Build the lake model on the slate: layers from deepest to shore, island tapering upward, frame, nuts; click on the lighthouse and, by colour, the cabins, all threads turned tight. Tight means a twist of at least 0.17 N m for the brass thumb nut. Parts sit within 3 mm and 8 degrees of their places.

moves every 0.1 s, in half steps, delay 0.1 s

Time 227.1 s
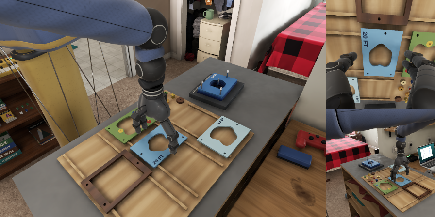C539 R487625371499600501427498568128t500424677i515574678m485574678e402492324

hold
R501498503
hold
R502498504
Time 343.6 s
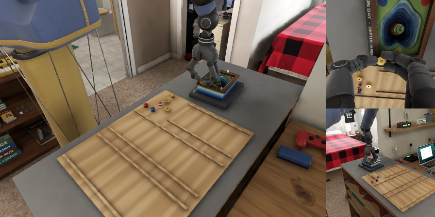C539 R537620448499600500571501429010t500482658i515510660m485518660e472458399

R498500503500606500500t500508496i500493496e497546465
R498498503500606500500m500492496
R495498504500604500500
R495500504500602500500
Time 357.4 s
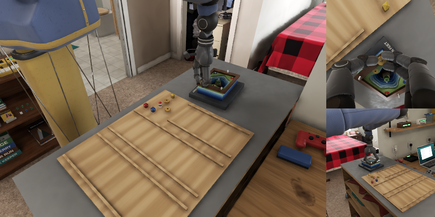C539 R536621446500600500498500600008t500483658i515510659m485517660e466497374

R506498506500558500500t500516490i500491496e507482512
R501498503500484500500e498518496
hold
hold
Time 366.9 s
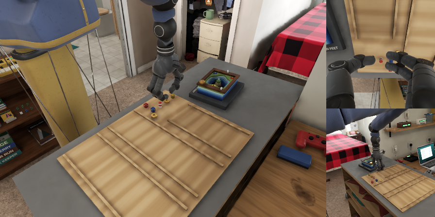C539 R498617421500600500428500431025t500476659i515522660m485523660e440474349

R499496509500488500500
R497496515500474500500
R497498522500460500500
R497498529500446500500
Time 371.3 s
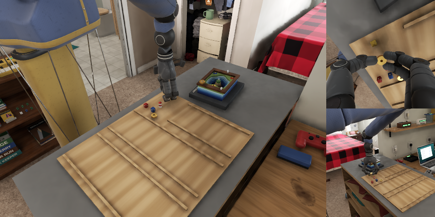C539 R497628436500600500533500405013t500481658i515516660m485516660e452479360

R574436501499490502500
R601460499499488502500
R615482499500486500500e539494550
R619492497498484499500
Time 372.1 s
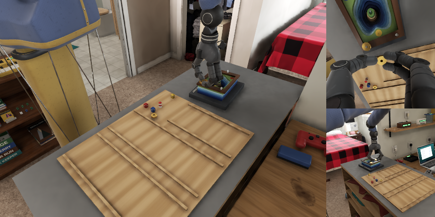C539 R540613435499600500550501413013t500481658i515516660m485516660e465471378

R560512499499492497500
R533516500499494497500
hold
R501500503
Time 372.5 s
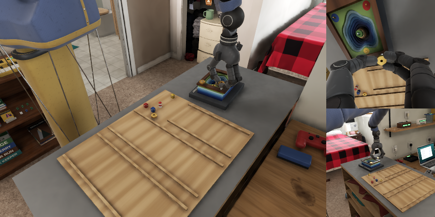C539 R554616434499600501556501417013t500481658i515516660m485516660e471475387

hold
hold
R498502503498500499500
R499506504
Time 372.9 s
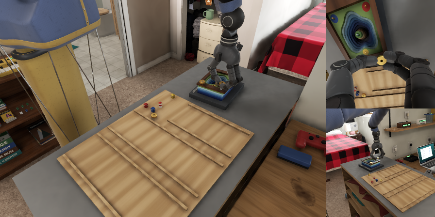C539 R555616434500600501556501417013t500481658i515516660m485516660e471475387

R499508504
R499506502
R499504502
R498504503
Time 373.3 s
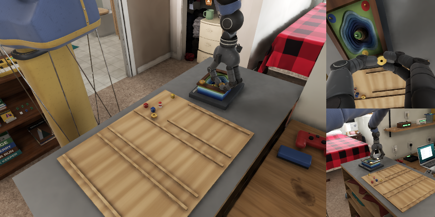C539 R555618434500600500556500417013t500481658i515516660m485516660e472476387

R498506503
R498506503
R498506503
R499506502
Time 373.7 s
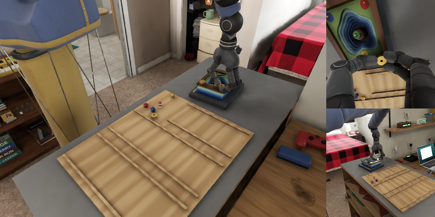C539 R555620434500600500556500417012t500481658i515516660m485516660e472477387

R501504503
hold
R498498503
hold
R501498503
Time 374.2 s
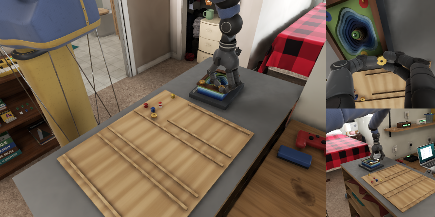C539 R555621434500600500556500417012t500481658i515515660m485516660e472478387

hold
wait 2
R501498503500544500500t500505498i500496498m500495497
R501498503500590500500t500507497i500494497m500493497
R501498503502604501500
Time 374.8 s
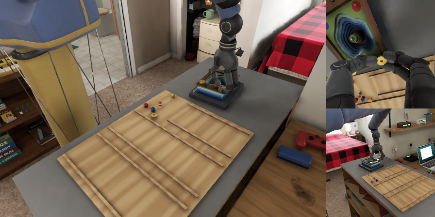C539 R555621434500600500536500407012t500481658i515515660m485516660e472480386

R501498503502604501500t500508497m500492497
R502498501500602500500
R502498501500602500500
R499498502500600500500
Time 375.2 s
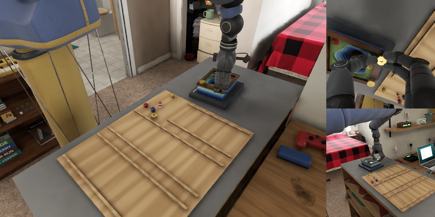C539 R555621434500600500458501409011t500482659i515515659m485516660e470489381

R500500500499598502500
R500500500499600502500e501538498
R499498502500600500500
R499498502500598500500
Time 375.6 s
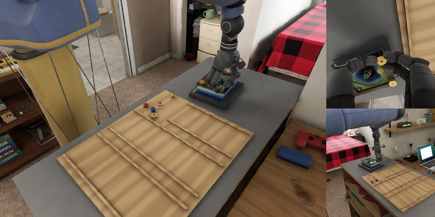C539 R556621434500600500404500472011t500482659i515515659m485515660e469500378

R498500499500600500500
R498500499500598500500
R497500501500600500500e498532499
R497498501500600500500
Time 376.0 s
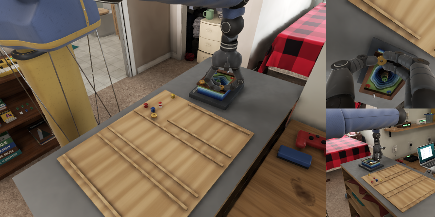C539 R556621434500600500407500537011t500482659i515515659m485516660e468506377

R497500501500598500500
R497500501500596500500
R497500501502596501500
R497498501502594501500
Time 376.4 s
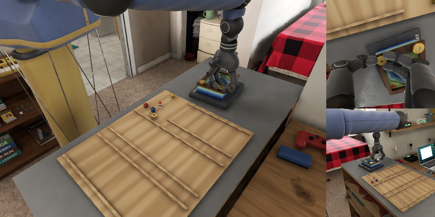C539 R555621433500600500458500591011t500482659i515515659m485516660e467512375

R497500501500594500500e499524502
R496500502499594502500
R498498503499592502500e499516504
R498500503500590500500e499508502
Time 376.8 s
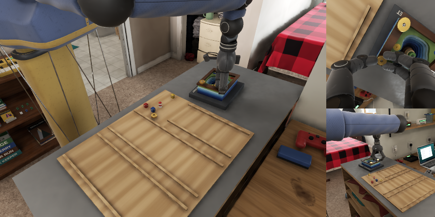C539 R555621433500600500528500596011t500482659i515515659m485516660e466518375

R498500503500590500500e501504503
R499500502500590500500e501502503
R499500502500590500500e502504504
R499500502500592500500e502504504
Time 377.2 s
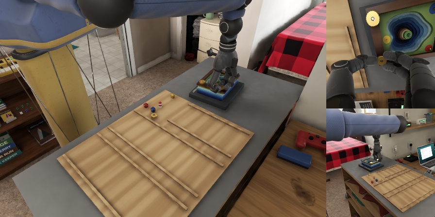C539 R554621434500600500583500556011t500482658i515515659m485515660e466519375

R499500502502594501500e502504504
R499498502502594501500e502504504
R501500503500596500500e501502503
R501500503500596500500e502502504
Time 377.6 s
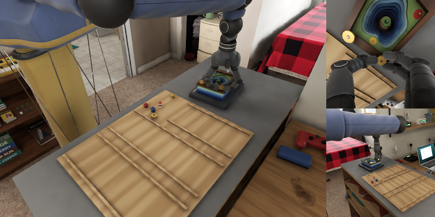C539 R554621434500600500599500488011t500482659i515515659m485515660e466519375

R499498502500576500500t500504498i500497499m500496498
R499500502500538500500t500501500i500499500m500499500
R499500502500510500500t500499500i500501500m500501500
Rt500498500i500503500m500503500
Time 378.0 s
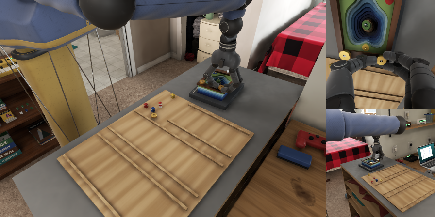C539 R555621434500600500584500446012t500481659i515515659m485516660e466520376

Rt500497500i500504500m500504500
Rt500495500i500506500m500506500
Ri500506500
Rt500499500
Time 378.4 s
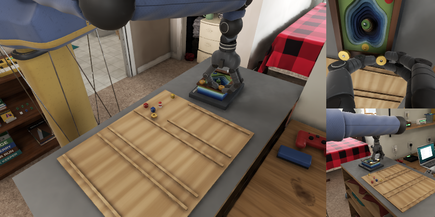C539 R555621434500600500584500446023t500476659i515521659m485522660e466520376

Ri500502501
hold
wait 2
R499496502500464500500e506454502
R499496502500430500500
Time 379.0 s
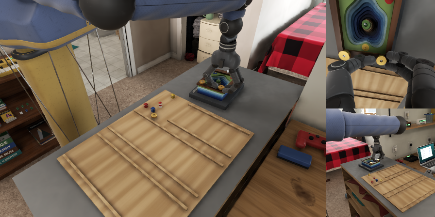C539 R555621434500600500590500456024t500476659i515523660m485522660e467515375

R499496502500416500500e503480502
R499498502500408500500
R500496500500404500500
R500496500500404500500
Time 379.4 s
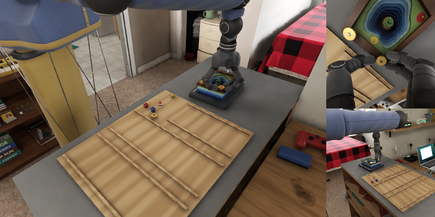C539 R555621434500600500597500523024t500476659i515523660m485523660e467510376

R499498502500404500500e504470508
R501496503498402499500
R501496503498402499500
R501498503500402500500
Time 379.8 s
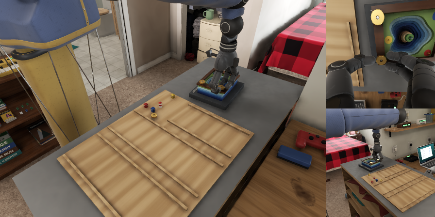C539 R555621434500600500563500578025t500476659i515523660m485523660e468505377

R501496503500402500500e508470510
R502496501500402500500
R501496503500404500500
R501496503498404499500e507466514
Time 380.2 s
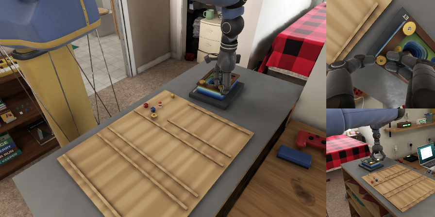C539 R555621433499600500493500600025t500476659i515523660m485523660e469498379

R499496504499402497500
R499496504500400500500
R499496504500398500500e511464524
R501496506498398499500
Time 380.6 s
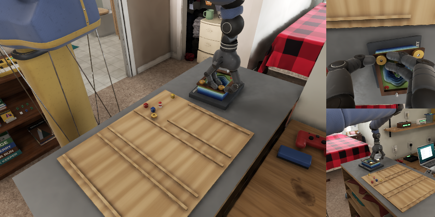C539 R555621434500600500426500567025t500476659i515523660m485523660e471490381

R499496504498400499500
R499496504500398500500
R499496504500396500500e509462530
R499498504500398500500
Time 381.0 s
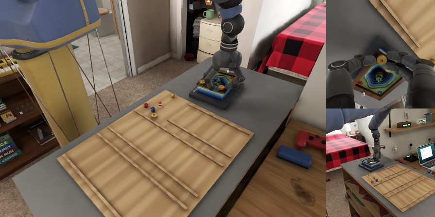C539 R556621434500600500400500496025t500476659i515523660m485523660e472480387

R498496503498394499500
R497496505499392497500e511460538
R498496506501394498500
R498496503500394500500
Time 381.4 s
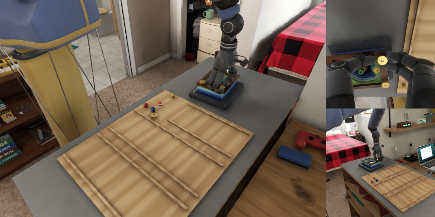C539 R555621434500600500435500424025t500476659i515523660m485523660e474470394

R495498504500394500500
R498496503498396499500
R498496503498402499500
R498496503500404500500e506484530
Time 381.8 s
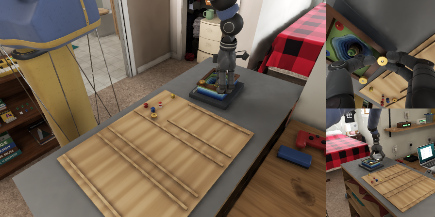C539 R555621435500600500509500400025t500476659i515523660m485523660e476461403

R497498501500406500500e504498512
R497498501500418500500t500505500i500495500e502506501
R497498501500454500500
Rt500505500i500495500
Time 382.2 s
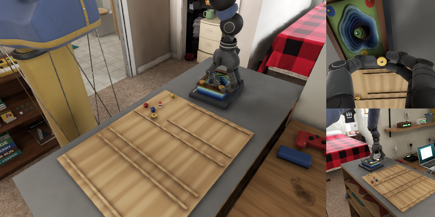C539 R555621434500600500567500425021t500479659i515521660m485523660e476458407

Rt500499500i500495500
Ri500495499
Ri500495499
Ri500495500
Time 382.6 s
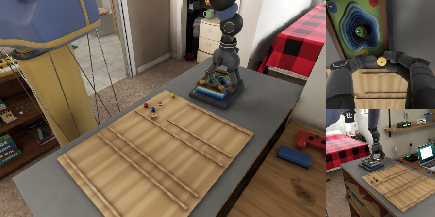C539 R555621434500600500568500427017t500479659i515514660m485523660e476458407

Ri500495500
Ri500495500
Ri500494499
Rt500503499i500498499m500499500
Rt500506497i500496497m500496499
Rt500509496i500493496m500493498
Rt500508496i500492496
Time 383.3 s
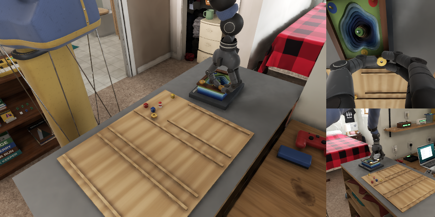C539 R555621434500600500568500427013t500481658i515512660m485521659e476458407

Rt500508496i500492496m500494498
hold
Ri500492496
Rt500508496
hold
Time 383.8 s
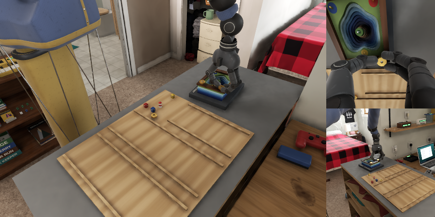C539 R555621434500600500568500427011t500482658i515510660m485519659e476458408

R499496502500514500500
R499496502500556500500
R499496502500594500500
R499496502500610500500t500508496m500493497
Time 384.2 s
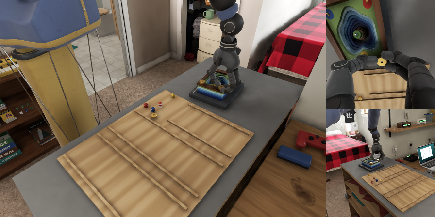C539 R555621434500600500553500415010t500482658i515510660m485520660e476460405

R499498502500610500500
R496498502500608500500
R496496502500608500500
R495498504500608500500
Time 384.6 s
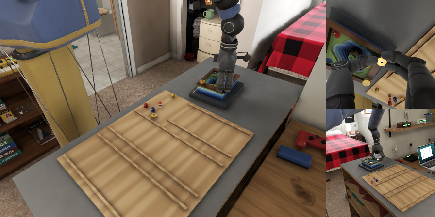C539 R556621434500600500475500403010t500482658i515510660m485520660e474469395

R495498504500608500500e497552472
R497498505500606500500
R496498507500604500500
R496496507500604500500
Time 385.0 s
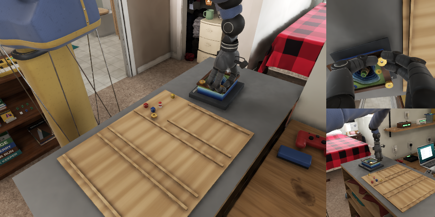C539 R556621433500600500408500461010t500482658i515510660m485520660e472482385

R496498507500602500500e497544483
R497498508500602500500
R497496508500604500500
R499498509500604500500
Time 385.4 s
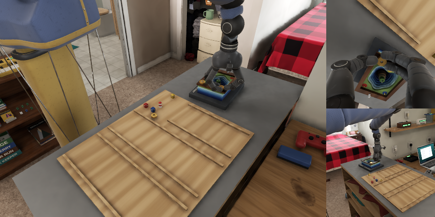C539 R555621433500600500404500527010t500482658i515509660m485520660e470488382

R500498507500602500500e498542492
R500498507500602500500
R502498508500600500500
R503496507502600501500
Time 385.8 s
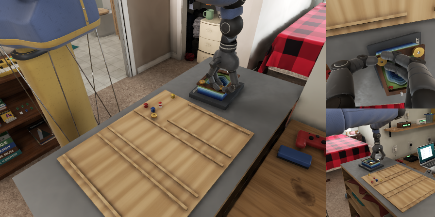C539 R555621433500600500451500587010t500482658i515509660m485520660e469497378

R503498507502598501500i500494498m500493497e503536499
R504498505499600502500
R504496505499600502500
R504498505500598500500
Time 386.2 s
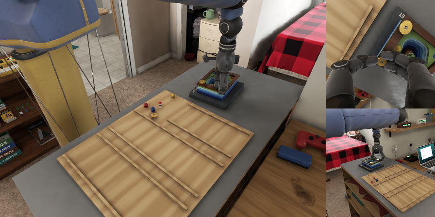C539 R554621433500600500532500595010t500482658i515509660m485520659e467507376

R503498502500600500500e501530503
R503498502500600500500
R504498501500598500500
R503498499500598500500
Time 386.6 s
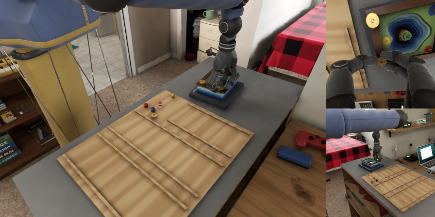C539 R554621434500600500583500556010t500482658i515508660m485519659e467512375

R501498498500600500500e499526502
R501498498502600501500
R501498498502596501500e503524507
R499498497500582500500t500506497i500497498m500495498e502510504
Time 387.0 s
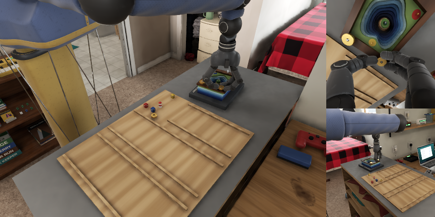C539 R555621435500600500599500485010t500482658i515508660m485519659e466518375

R498498496500548500500t500501500i500499500m500499500
Rt500499500i500501500m500501500
Rt500498500i500502500m500502500
Rt500497500i500503500m500504500
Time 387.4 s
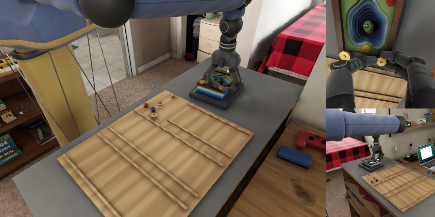C539 R555621435500600500586500449013t500480659i515509661m485520660e466519376

Rt500495500i500507500m500505500
R497498498t500495500i500514499
Rt500498500i500515499m500500501
Ri500512499m500498500
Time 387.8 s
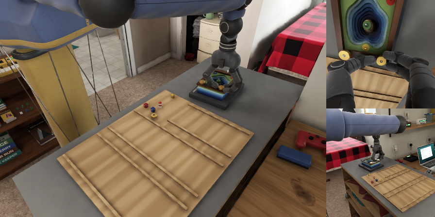C539 R555621434500600500586500449023t500475659i515517660m485525660e466519375

Rt500501500i500502500
Ri500497501
Rm500499500
hold
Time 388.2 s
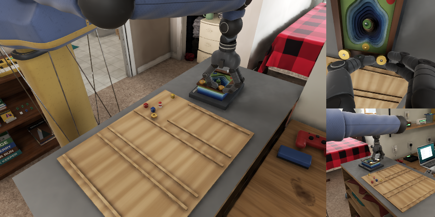C539 R555621434500600500586500449026t500475659i515525660m485523660e466519375

hold
R499498502500466500500e510466507
R499498502500430500500
R499496502498416499500
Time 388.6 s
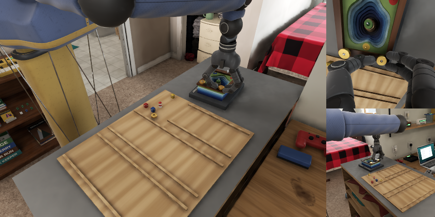C539 R555621434500600500591500458025t500476659i515523660m485522660e466515375

R499498502498408499500
R499494502500406500500
R499496502500404500500
R499496502500402500500
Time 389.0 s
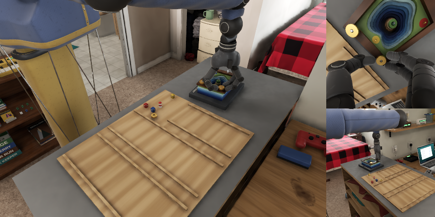C539 R555621434500600500597500524025t500476659i515523660m485522660e467510376

R502496501498402499500
R501498503498402499500e510470511
R501496503500402500500
R501496503500402500500
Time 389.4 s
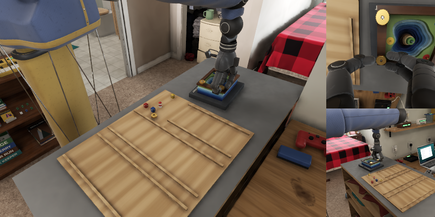C539 R555621434500600500555500584025t500476659i515523660m485522660e468503377

R502496501498404499500e509468515
R499498502498404499500
R501496503500402500500
R499498504500400500500e510466521
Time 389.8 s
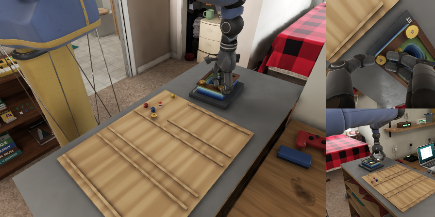C539 R555621433500600500483500599025t500476659i515523660m485522660e469496379

R502496504498400499500
R502494504498400499500
R499494504500398500500
R497498505500398500500
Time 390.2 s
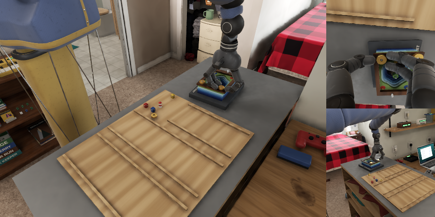C539 R556621434500600500419500559025t500476659i515523660m485522660e471487383

R499498504500400500500e510462528
R499496504500398500500
R499494504498396499500
R497498505499394497500
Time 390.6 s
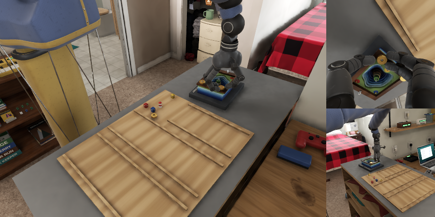C539 R556621434499600500401499485025t500476659i515523660m485522660e473478389

R497496505501394498500e511462538
R498496503500394500500
R498496503498394499500
R497498505498392499500
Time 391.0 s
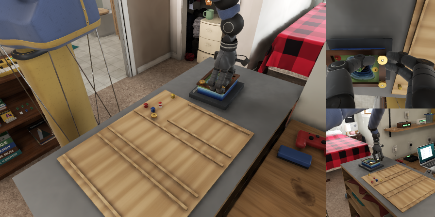C539 R555621434500600500443500418025t500476659i515523660m485522660e474468396

R498496503500396500500
R498496503500398500500
R499496502501400498500e506482530
R496498502500406500500e504498512
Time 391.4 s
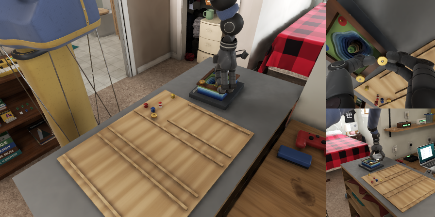C539 R555621435500600500529500404025t500476659i515523660m485522660e476458407

R497498501498422499500t500504500i500495500m500495500e503508502
R499498502498458499500m500499500
R499496502500488500500t500504500i500495500m500501500
Rt500503500i500495500m500502500
